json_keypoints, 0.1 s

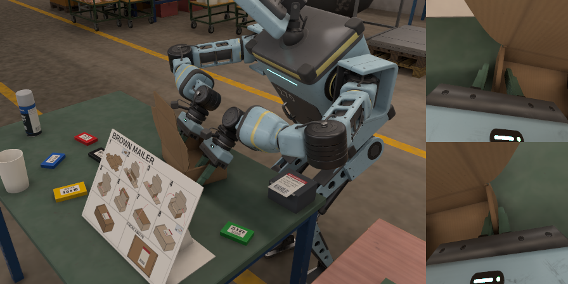R 562 -75 24, 61 -2 -79, -3 -100 0, 8. L 569 128 32, 64 -2 -77, -5 -100 -2, 36. Base. Camera 986 1025 727, -40 -77 -50, -89 46 0
{"right": {"points": [487.9, -72.8, 118.5, 562.1, -60.8, 23.9, 561.2, -88.9, 23.8]}, "left": {"points": [492.9, 130.2, 124.8, 567.9, 100.3, 31.7, 570.7, 155.9, 32.7]}, "base": [0.0, 0.0, 0.000]}

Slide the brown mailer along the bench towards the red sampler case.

{"right": {"points": [488.4, -72.1, 116.0, 563.4, -61.3, 22.0, 562.6, -87.6, 22.0]}, "left": {"points": [493.5, 130.6, 124.3, 568.4, 100.6, 31.2, 571.2, 156.3, 32.2]}, "base": [20.0, -32.1, 0.064]}
